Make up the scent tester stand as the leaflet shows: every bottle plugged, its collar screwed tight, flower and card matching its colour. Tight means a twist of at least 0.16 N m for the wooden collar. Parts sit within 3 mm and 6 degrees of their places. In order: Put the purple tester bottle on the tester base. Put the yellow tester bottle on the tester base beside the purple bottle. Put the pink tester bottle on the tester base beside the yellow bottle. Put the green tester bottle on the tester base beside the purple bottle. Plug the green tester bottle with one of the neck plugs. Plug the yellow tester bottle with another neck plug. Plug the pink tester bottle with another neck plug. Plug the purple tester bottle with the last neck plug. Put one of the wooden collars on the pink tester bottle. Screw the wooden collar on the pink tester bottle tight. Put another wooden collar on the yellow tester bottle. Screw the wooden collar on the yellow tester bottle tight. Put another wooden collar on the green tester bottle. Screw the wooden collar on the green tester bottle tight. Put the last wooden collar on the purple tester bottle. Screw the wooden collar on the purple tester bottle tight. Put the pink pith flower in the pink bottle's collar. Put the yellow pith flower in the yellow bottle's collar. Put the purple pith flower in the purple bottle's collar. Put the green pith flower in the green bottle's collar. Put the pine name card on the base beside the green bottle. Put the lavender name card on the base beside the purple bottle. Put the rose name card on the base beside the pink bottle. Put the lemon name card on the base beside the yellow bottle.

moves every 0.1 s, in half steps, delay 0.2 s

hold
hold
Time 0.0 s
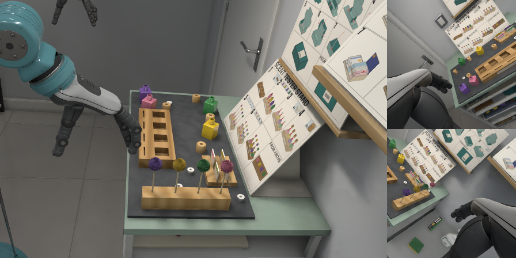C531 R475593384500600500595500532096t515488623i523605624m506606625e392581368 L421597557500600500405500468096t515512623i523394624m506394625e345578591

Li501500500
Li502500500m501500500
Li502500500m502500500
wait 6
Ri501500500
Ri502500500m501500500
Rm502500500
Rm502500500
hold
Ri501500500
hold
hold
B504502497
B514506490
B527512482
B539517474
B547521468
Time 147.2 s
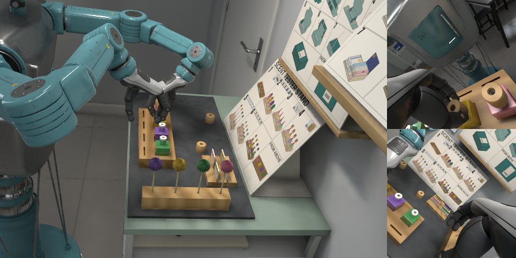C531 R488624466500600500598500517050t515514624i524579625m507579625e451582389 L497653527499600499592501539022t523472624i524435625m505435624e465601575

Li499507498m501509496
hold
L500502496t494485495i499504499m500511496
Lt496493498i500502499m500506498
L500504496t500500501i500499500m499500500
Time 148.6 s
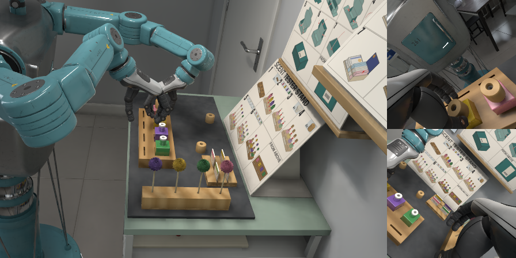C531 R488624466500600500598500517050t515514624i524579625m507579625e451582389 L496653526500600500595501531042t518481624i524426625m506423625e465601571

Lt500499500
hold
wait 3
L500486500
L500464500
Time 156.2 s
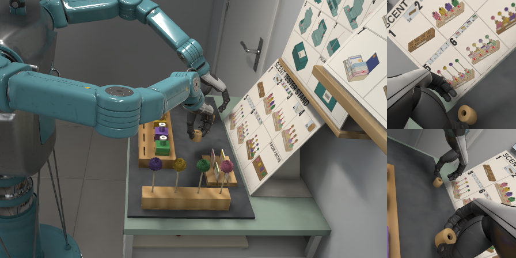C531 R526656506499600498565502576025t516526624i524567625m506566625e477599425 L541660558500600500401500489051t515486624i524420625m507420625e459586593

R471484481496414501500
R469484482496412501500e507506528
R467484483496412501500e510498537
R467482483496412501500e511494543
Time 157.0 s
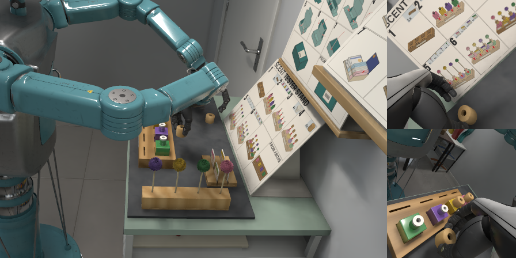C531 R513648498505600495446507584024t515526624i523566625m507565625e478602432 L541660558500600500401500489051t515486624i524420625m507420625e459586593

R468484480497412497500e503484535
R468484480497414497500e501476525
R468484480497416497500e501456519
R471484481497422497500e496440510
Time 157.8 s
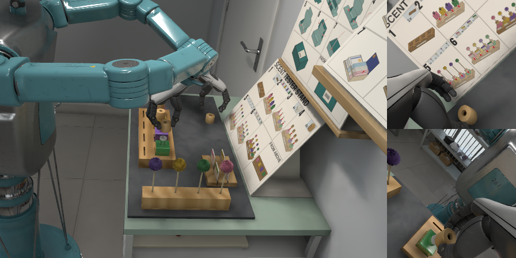C531 R501642490512599503403512479024t515526624i523566625m507565625e479589442 L541660558500600500401500489051t515486624i524420625m507420625e459586593

R499522498
R500508500
hold
hold
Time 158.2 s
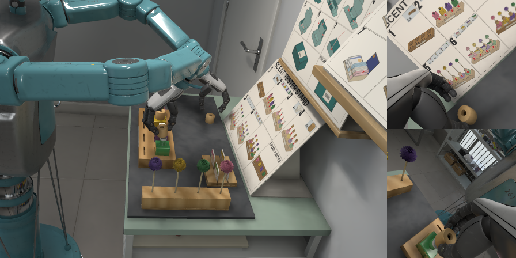C531 R500646489511599505407512465024t515526624i523566625m507565625e479589442 L541660558500600500401500489051t515486624i524420625m507420625e459586593

R504506499501500504500
R506510498503500507500
R504510499
R503506501499502503500
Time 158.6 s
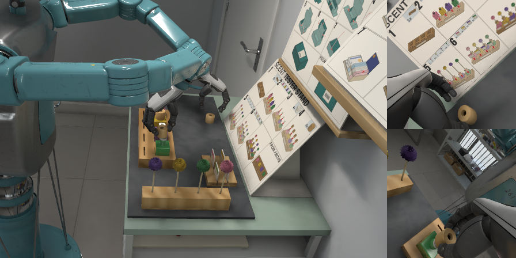C531 R500646489511599505407512465024t515526624i523566625m507565625e479590442 L541660558500600500401500489051t515486624i524420625m507420625e459586593

R505504502499508503500
R508504503500516504500
R506504504500532511500
R503504503498550516500
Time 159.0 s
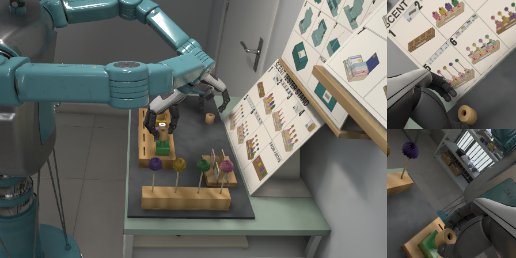C531 R501648489507600505406509467024t515526624i523566625m507565625e479592443 L541660558500600500401500489051t515486624i524420625m507420625e459586593

R503508501499564513500e503516480
R503512501499572509500e499508460
R502510499500586504500e494504431
R500508500501598502500e487502408
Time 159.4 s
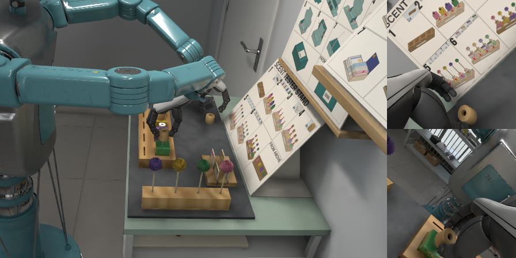C531 R501649490500600503400500501024t515526624i523566625m507565625e479595442 L541660558500600500401500489051t515486624i524420625m507420625e459586593

R499506498500608500500e478494395
R500502500497614499500
R500502500496616501500e460472404
R501502497498612501500
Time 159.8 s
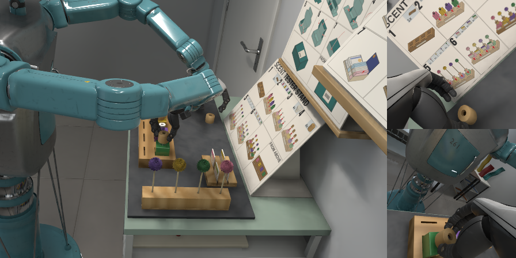C531 R501651490500600502424498565024t515526624i523566625m507565625e476595424 L541660558500600500401500489051t515486624i524420625m507420625e459586593

R501502497500600500500
R499502498500586500500e472446468
R500502500500576500500 L502500499
R500502500500566500500e480416514
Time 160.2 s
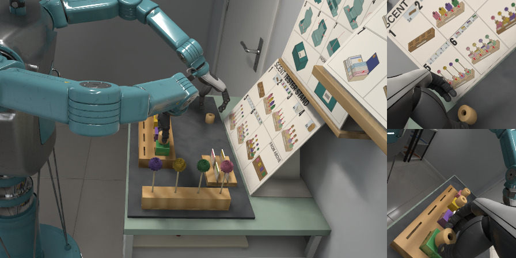C531 R502651490500600500495500600024t515526624i523566625m507565625e468588408 L541660558500600500401500489051t515486624i524420625m507420625e459586593

R499502498500558500500e485428523
R499502496500552500500e491458514
R499504498500552500500e501500502
R500504500498562501500e512536491
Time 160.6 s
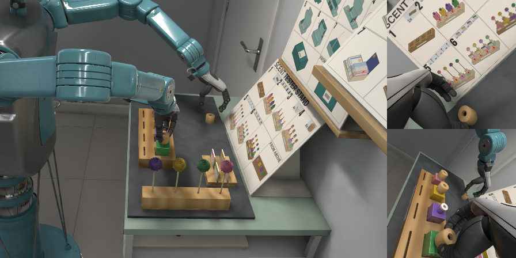C531 R501651490500600500544500590024t515526624i523566625m507565625e464572409 L541659558500600500401500489051t515486624i524420625m507420625e459586593

R500504500498578501500e520556496 Le499504503
R501502497500592500500
R501502497500604500500
R500502500500614500500e537494588
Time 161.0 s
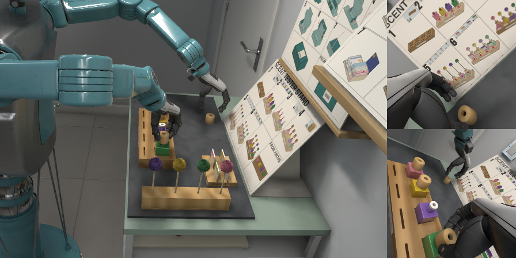C531 R501651490500600499579501561024t515527624i523566625m507566625e466577409 L541660558500600500401500489051t515486624i524420625m507420625e459586593

R500502500500618500500
R500502500497618499500e530500609
R500502500498618501500e522496610
R500502500498618501500
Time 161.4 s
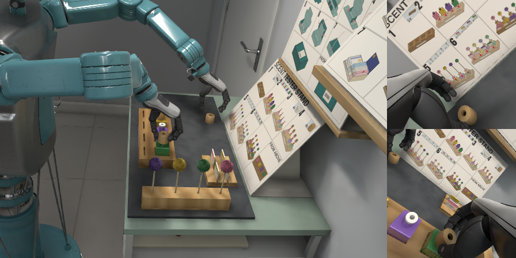C531 R502651490500600501599501485024t515526624i523566625m507565625e473578424 L541660558500600500401500489051t515486624i524420625m507420625e459587593

R499502498498618501500e511518582
R497502499499616503500t502513497i500495499m499494498e507522572
R498502501499616503500e500510565
R496504500499614503500e488482572 Le501496497
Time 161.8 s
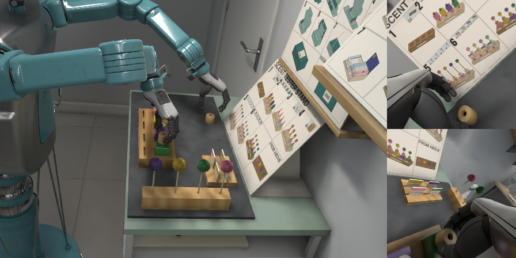C531 R502651490501600501553501415024t514526624i523566625m507565625e477579444 L541660558500600500401500489051t515486624i524420625m507420625e459587593

R496504500498596501500e469446585
R500502500498574501500e460442585
R503500501502544499500e473466552
R502500499502516499500
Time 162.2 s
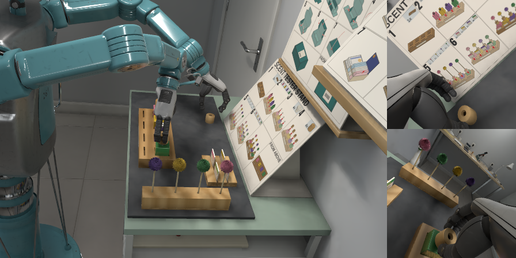C531 R501652490500600500476500403024t515526624i524566625m506565624e474575460 L541660558500600500401500489051t515486624i524420625m507420625e459587593

hold
R500500500
Rt502510498i499496499m500495499
R500500500500494500500t501504500i500499500m500498500
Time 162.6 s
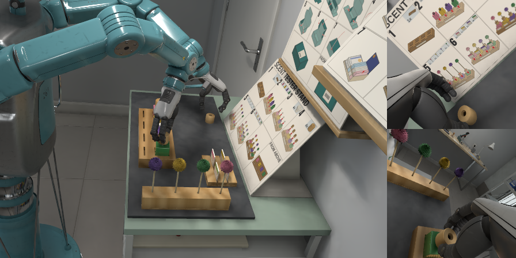C531 R501651490500600500457500410024t515526624i524566625m506565625e471571466 L541660558500600500401500489051t515486624i524420625m507420625e459586593

R500502500500486500500t500499500i500501500m500501500
R500502500500468500500t500499500i500501500e507502484
R500502500501446502500t500498500i500502500m500502500e514508464
R502502499501422502500t500498500i500502500m500502500e513504452
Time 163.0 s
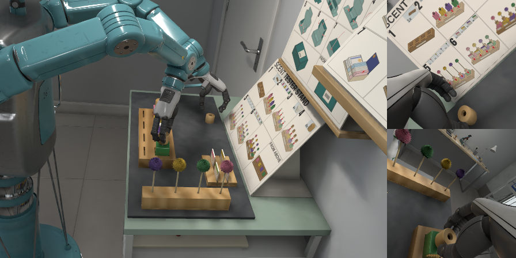C531 R501651490500600500462500408026t515525625i524567625m506566625e470570466 L541660558500600500401500489051t515486624i524420625m507420625e459586593

R502500499500402500500t500498500i500502500m500503500e512502439
R500498500500392500500t499498500e513506430
R500498500502388499500i500501500e509506421
R500500500502388499500i500501500m500502500
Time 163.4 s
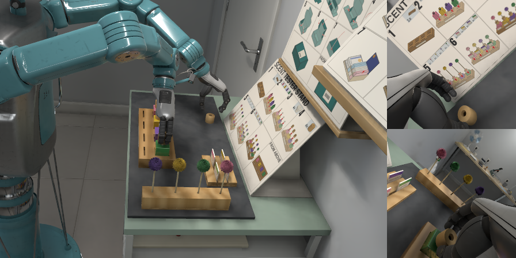C531 R502652490499600500516500401031t515523625i524569625m506568625e473571456 L541660558500600500401500489051t515486624i524420625m507420625e459587593

R500500500502390499500t501500500i500502500
R500500500500390500500t501500500m501501500e484482412
R500500500500390500500m501501500
R500500500500390500500e475498400
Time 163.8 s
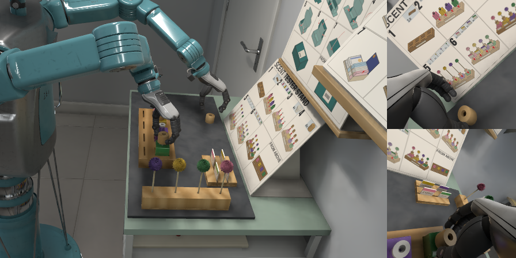C531 R502651490499600500584501445034t515522625i524570625m506571625e473570439 L541660558500600500401500489051t515486624i524420625m507420625e459587593

R501500497502390499500
R501500497503396501500e470512413
R501502497501402502500
R502500499501416502500e480490471
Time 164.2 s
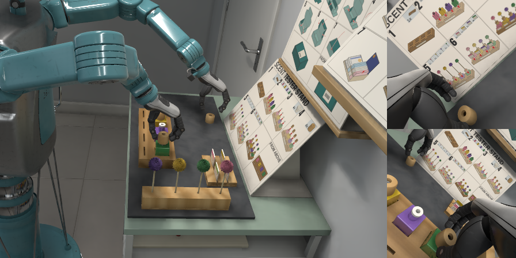C531 R501651490500600500597500524035t515522625i524571625m507572625e468570419 L541660558500600500401500489051t515486624i524420625m507420625e459586593

R504498500503434501500
R504498500502444499500e494498491
R504500500500448500500e505536479
R503502501500444500500e513576469
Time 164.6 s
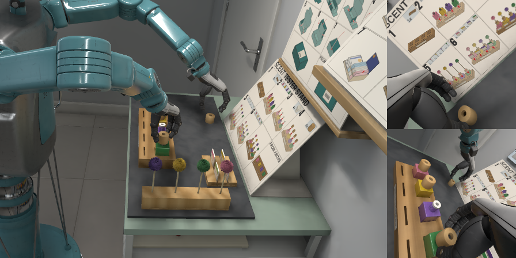C531 R501651490499600500564501577035t515522625i524571625m507572625e464569411 L541660558500600500401500489051t515486624i524420625m507420625e459586593

R502502499500436500500e516596470 Le500500500
R499500498500430500500e517598484
R499500498500422500500e522592506
R502500499500406500500
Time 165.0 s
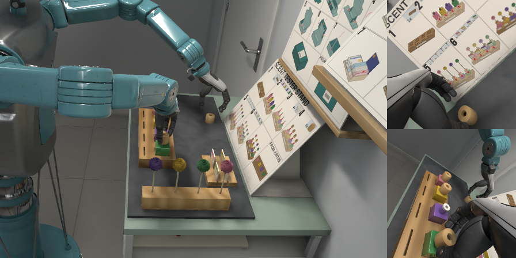C531 R502651490500600500528500596035t515522625i524571625m507572625e466582406 L541660558500600500401500489051t515486624i524420625m507420625e459586593

R501500502502394499500
R499500503502388499500
R501500502499388498500e538512601
R501500502499388498500
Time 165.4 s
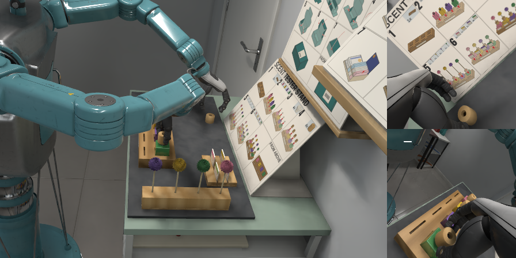C531 R502651490500600500462500593035t515522625i524571625m507572625e472598412 L541660558500600500401500489051t515486624i524420625m507420625e459587593

R501500502497386499500e524488615
R501500502497386499500
R503498501497394497500
R500500500497410497500e499482567
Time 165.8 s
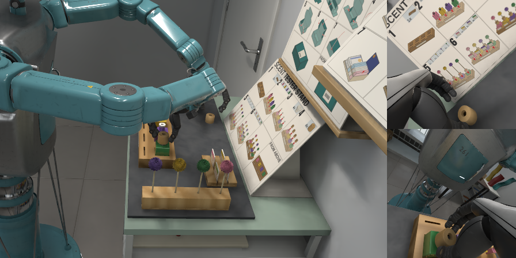C531 R501651490499600502406498534035t515522625i524571625m507572625e479599434 L541660558500600500401500489051t515486624i524420625m507420625e459587593

R502500499497432497500e495468547
R502498499499464496500
hold
hold
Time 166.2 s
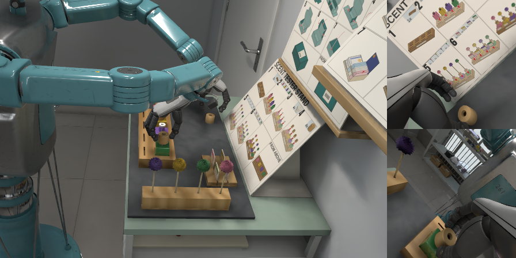C531 R501651490499600501405499469035t515522625i524571625m507572625e479596449 L541660558500600500401500489051t515486624i524420625m507420625e459586593

hold
Rt500505500i499497500m500496500
Rt500506500i499496500m500495500
R500500500500502500500i500496500
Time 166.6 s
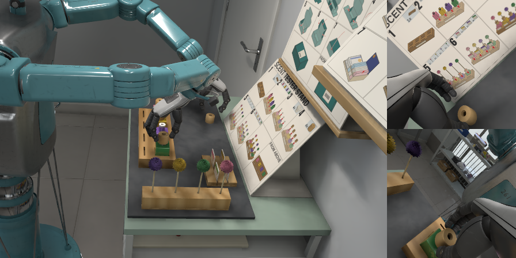C531 R501651490500600501406500465035t515522625i524571625m507572625e479595449 L541660558500600500401500489051t515486624i524420625m507420625e459587593

R500500500500506500500t500500499i500496500m500495500
R500500500500512500500i500496500m500501500
R500500500500522500500t500505499i499500500m500499500
R502500499500544500500t501511499i500499500m500498499
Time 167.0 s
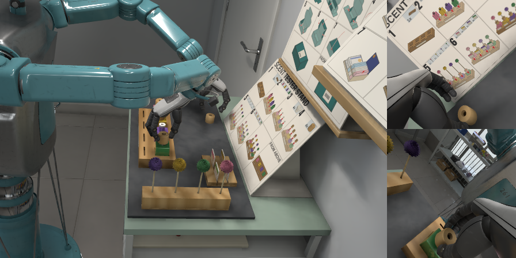C531 R501651490500600500405500468027t515524624i524567625m507567626e479595449 L541660558500600500401500489051t515486624i524420625m507420625e459586593

R502502499500566500500t501513498i500498499m500495498
R500502500500588500500t501509498e500500435
R500502500500602500500i499496499m499494498
R500502500500608500500t501509498i499496499e484494399
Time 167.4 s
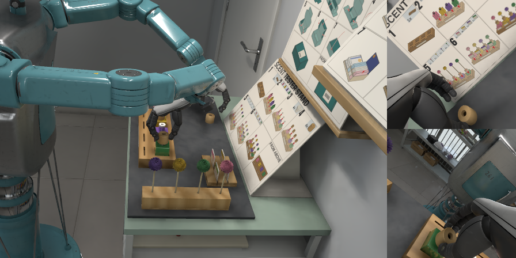C531 R502651490500600500400500505025t515528624i524567625m507568625e480596444 L541660558500600500401500489051t515486624i524420625m507420625e459586593

R500502500500610500500t501510498i499495499m499493498
R500502500500610500500t501512497e468488399
R500502500502610499500e463478407
R502502499502606499500
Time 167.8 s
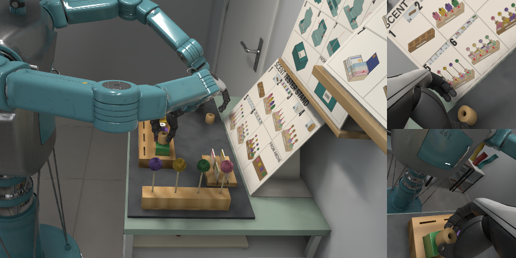C531 R502651490500600499434501576025t515527624i524567625m506567625e476595424 L541660558500600500401500489051t515486624i524420625m507420625e459586593

R502502499502602499500e461454440
R500502500502586499500
R500502500502570499500e477434492 Le500500500
R501502502503562501500
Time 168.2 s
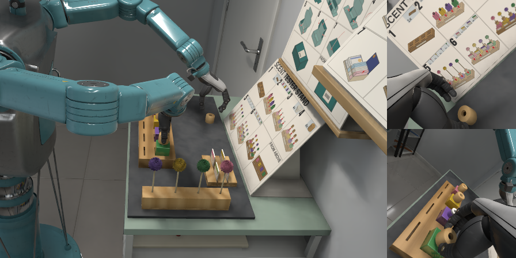C531 R502651490500600499505501600024t515528624i524567625m506567625e468588408 L541660558500600500401500489051t515486624i524420625m507420625e459587593

R500502500501560502500
R500502500500556500500e492450523
R500504500500554500500e499486509
R502504499500554500500e509526494
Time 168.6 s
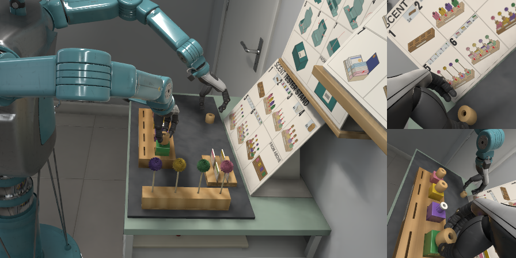C531 R501651490500600499548501588024t515528624i524567625m506567625e464573409 L541660558500600500401500489051t515486624i524420625m507420625e459587593

R502502499500560500500e515544494
R504502499500578500500
R504502500500600500500
R503502501499610498500
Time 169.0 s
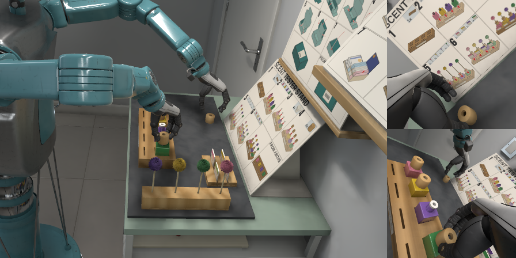C531 R501652490499600500580501560024t515528624i524567625m506567625e465575409 L541660558500600500401500489051t515486624i524420625m507420625e459586593

R502504499499612498500
R504504499499612498500e532502601
R502502499498612501500
R501504497498612501500e516502599 Le500500500
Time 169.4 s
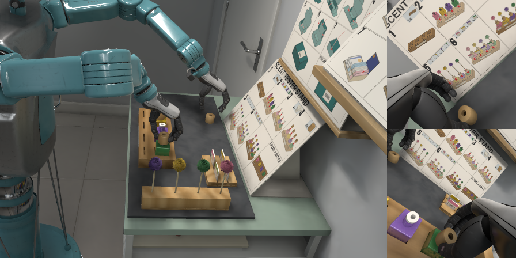C531 R501652490500600501599500485024t515528624i524566625m506567625e472577422 L541660558500600500401500489051t515486624i524420625m507420625e459586593

R499504498498612501500
R499502498498612501500
R499504498498610501500e508530564
R497504499498598501500e501514558
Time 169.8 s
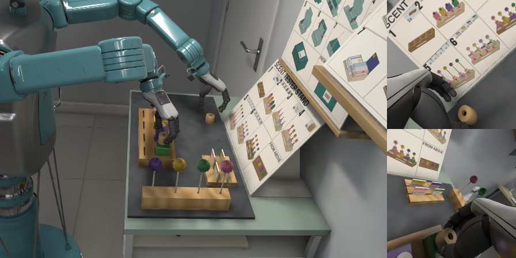C531 R502652490501600501557500418024t515527624i524566625m506567625e476578442 L541660558500600500401500489051t515486624i524420625m507420625e459586593

R497504499499588503500e495498547
R497504499500580504500e479464562 Le500500500
R497504499499574503500e465440579
R498502501500560500500e465452570
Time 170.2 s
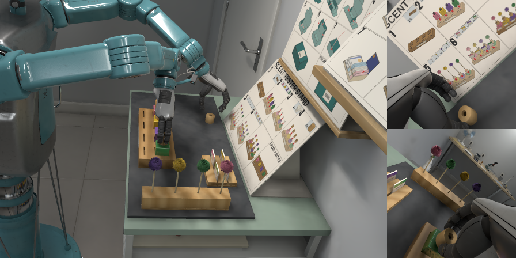C531 R502652490500600500490500400024t514527624i524566625m506567625e477580454 L541660558500600500401500489051t515486624i524420625m507420625e459586593

R499500503502534499500e480478542
R501502502
R500502500t502509498i500498499m500496498
Ri499497499
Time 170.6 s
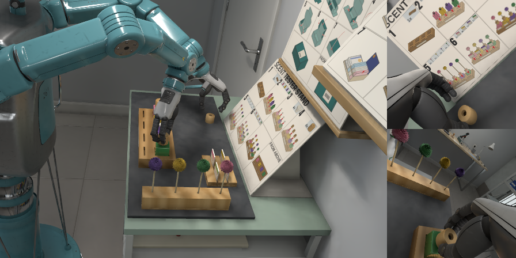C531 R502652490501600500457500410024t514527624i524566625m506567625e471571466 L541660558500600500401500489051t515486624i524420625m507420625e459586593

R498502501501496502500t501506499i500498499m500497499
R500502500501490502500t500501500i500499500m500499500
R500500500500480500500t500499500i500501500m500501500e505502491
R498502501500460500500t500499499i500502500e509504475
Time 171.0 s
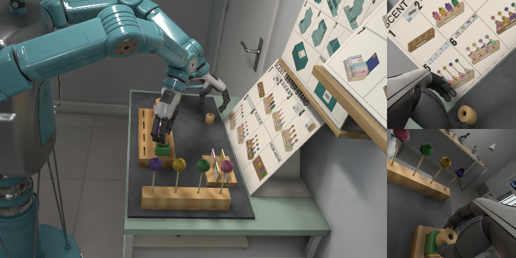C531 R502652490500600500459500409025t515527624i524566625m506567625e471571467 L541660558500600500401500489051t515486624i524420625m507420625e459586593

R500502500500438500500t500498500i500502500m500502500e512504461
R499500498500412500500t499498500i500503500m500503500e512500450
R500498500500396500500t499498500e512500437
R500500500500390500500t499498500e514510421
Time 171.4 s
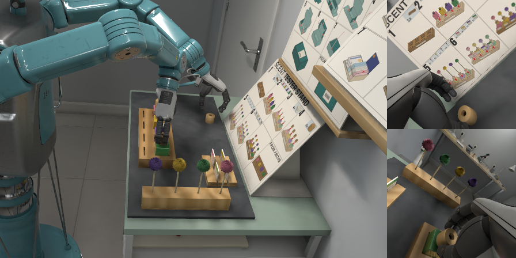C531 R502652490500600500494500400030t515524624i524568625m506569625e472571462 L541660558500600500401500489051t515486624i524420625m507420625e459586593

R501500502500390500500t500499500e514520415
R500500500500390500500 L500500500
R502500499500388500500
R502498499500388500500i500501500
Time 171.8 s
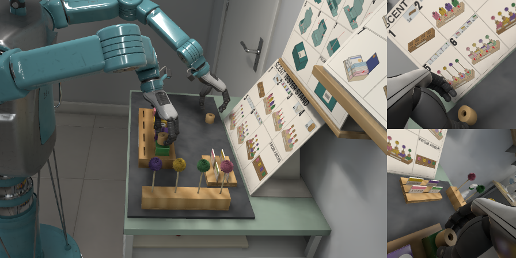C531 R501652490500600500569500427034t514522624i524570625m506571625e475573446 L541660558500600500401500489051t515486624i524420625m507420625e459586593

R500500500501390502500e478498397
R500502500501390502500
R500500500502392499500e468506407
R501500497503398501500
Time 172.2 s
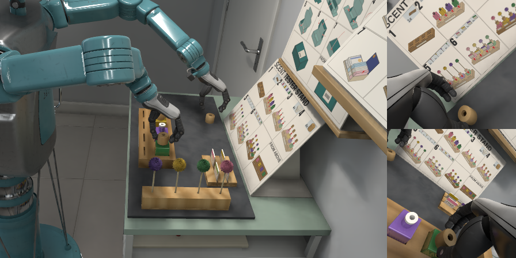C531 R501652490499600499600501502034t515522624i524571625m506571625e472572426 L541659558500600500401500489051t515486624i524420625m507420625e459586593

R501500497501406502500
R504500499501422502500e482488477
R504500499501436502500
R504498500502442499500e499516486
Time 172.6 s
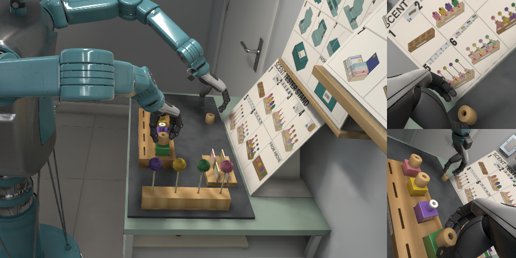C531 R501652490500600499573501568034t515522624i524571625m506571625e465574410 L541660558500600500401500489051t515486624i524420625m507420625e459586593

R504500500502442499500e507556474
R502502499500436500500e513586473 Le502502499
R500502500500430500500e518598486
R500500500500426500500e521594505
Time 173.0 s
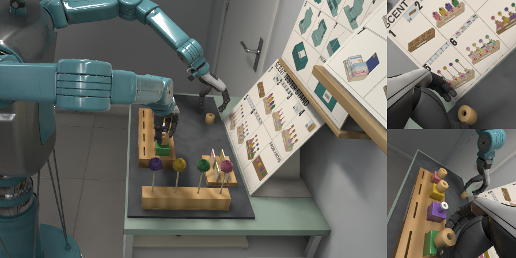C531 R502652490500600500537500593034t515522624i524571625m506571625e465577407 L541660558500600500401500489051t515486624i524420625m507420625e459586593

R500500500500412500500
R500500500500398500500
R501500502500390500500
R501500502500388500500
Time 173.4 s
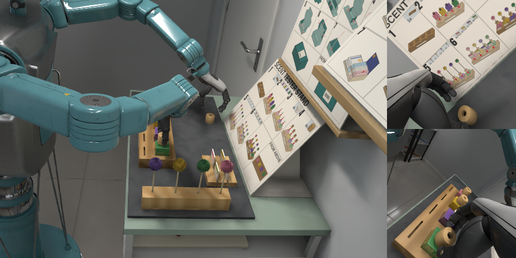C531 R502652490500600499478500597034t515522624i524571625m506571625e469596408 L541660558500600500401500489051t515486624i524420625m507420625e459587593

R501500502500386500500e535502611
R501500502499386498500
R501498502497388497500e515486608
R500500500497390497500
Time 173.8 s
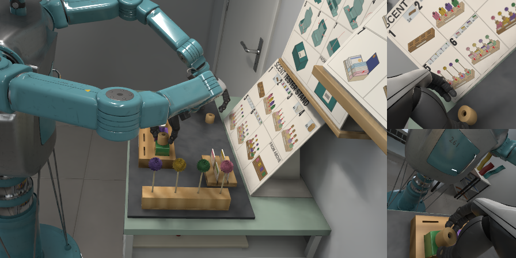C531 R502652490499600501413499549034t515522624i524571625m506571625e477601426 L541660558500600500401500489051t515486624i524420625m507420625e459587593

R502500499497404497500e502484577
R503500501497424497500e499476556
R503498501497454497500
hold
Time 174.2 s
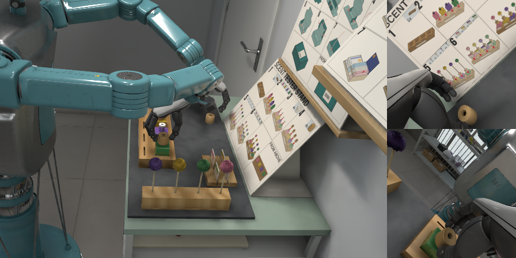C531 R501652490499600501403499478034t515522624i524571625m506571625e480599446 L541660558500600500401500489051t515486624i524420625m507420625e459587593

hold
hold
Rt501502500i500499500m500499500
R500500500500502500500t501505500i500497500m500496500
hold
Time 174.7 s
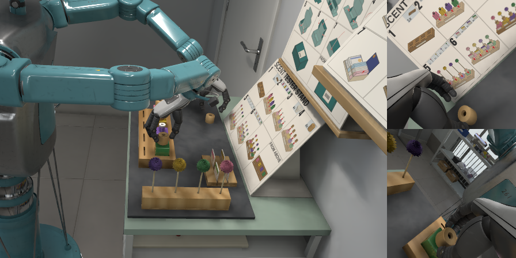C531 R502652490500600500406500465034t515522624i524571625m506571625e479596450 L541660558500600500401500489051t515486624i524420625m507420625e459586593

R500500500500504500500t500504500i500497500m500496500
R500500500500512500500t500504500i500497500m500501500
R500500500500522500500t500501500i500501500m501500500
R502500499500544500500t500505499i500499500m500498499e500498474
